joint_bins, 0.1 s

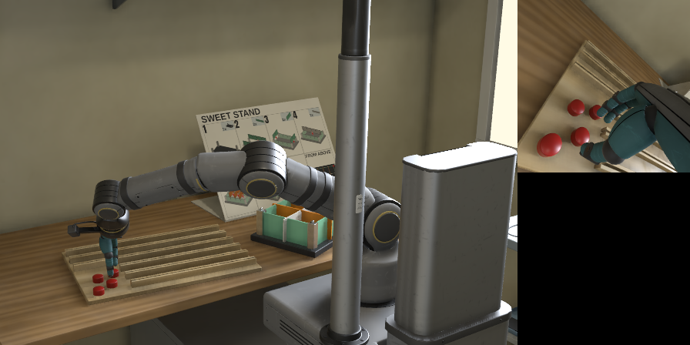R joints -82 56 -42 66 -3 59 82, 424 415 906, -1 0 -100, 92 -38 -1, 40, tips 13 13 104, 18 65 106, 4 66 105. Torso joints 530. Base. Camera -1020 942 1597, 81 -50 -30, -53 -85 0

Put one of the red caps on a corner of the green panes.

128 128 128 128 128 128 128 126 128 128 128 128 128 128 128 128 128 128 128 128 128
